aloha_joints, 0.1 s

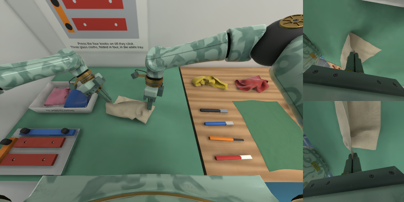R joints 110 12 -112 93 141 -79 16, 417 8 888, -30 13 -95, 93 -19 -32, 2. L joints 93 54 -96 94 144 -88 144, 467 217 879, -27 -47 -84, 96 -13 -24, 2. Torso joints 266. Base. Head 0 55. Camera 168 0 1290, 57 0 -82, 0 -100 0
[1.631, 0.943, -1.682, 1.643, 2.521, -1.538, 2.520, 0.02, 1.913, 0.203, -1.954, 1.626, 2.455, -1.384, 0.271, 0.02, 0.266, 0.000, 0.000, 0.000, -0.001, 0.960]

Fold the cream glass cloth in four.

[1.626, 0.871, -1.708, 1.526, 2.577, -1.574, 2.578, 0.03, 1.848, 0.194, -1.947, 1.501, 2.534, -1.458, 0.188, 0.00, 0.266, 0.000, 0.000, 0.000, -0.004, 0.961]
